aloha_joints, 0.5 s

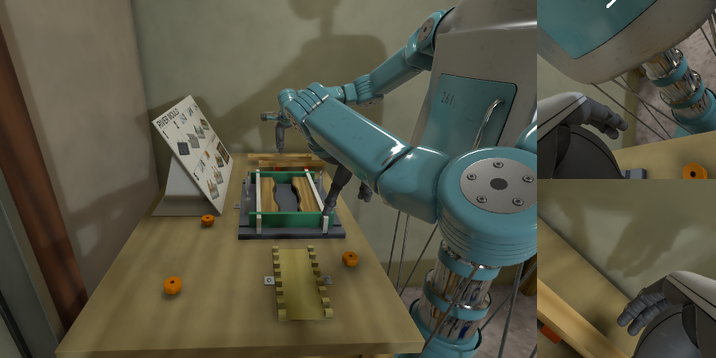R joints 19 56 -22 89 21 -94 102, 406 -562 68, 0 0 -100, -3 -100 0, 41, tips 15 19 124, 21 75 125, 4 75 125. L joints 56 16 -65 94 91 -97 -78, 327 20 143, 0 0 -100, 86 51 0, 96, tips 15 9 124, 22 -103 125, 4 -103 126. Torso joints 384. Base. Camera 524 533 431, -6 -91 -41, -100 6 2
[0.985, 0.280, -1.127, 1.636, 1.592, -1.698, -1.354, 1.00, 0.015, 0.009, 0.124, 0.022, -0.103, 0.125, 0.004, -0.103, 0.126, 0.331, 0.976, -0.378, 1.546, 0.365, -1.640, 1.787, 0.42, 0.015, 0.019, 0.124, 0.021, 0.075, 0.125, 0.004, 0.075, 0.125, 0.384, 0.000, 0.000, 0.000]

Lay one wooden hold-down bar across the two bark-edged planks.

[0.986, 0.279, -1.127, 1.636, 1.592, -1.698, -1.355, 1.00, 0.015, 0.009, 0.124, 0.022, -0.103, 0.125, 0.004, -0.103, 0.126, 0.336, 0.961, -0.388, 1.517, 0.354, -1.618, 1.779, 0.42, 0.015, 0.019, 0.124, 0.021, 0.075, 0.125, 0.005, 0.075, 0.125, 0.384, 0.000, 0.000, 0.000]
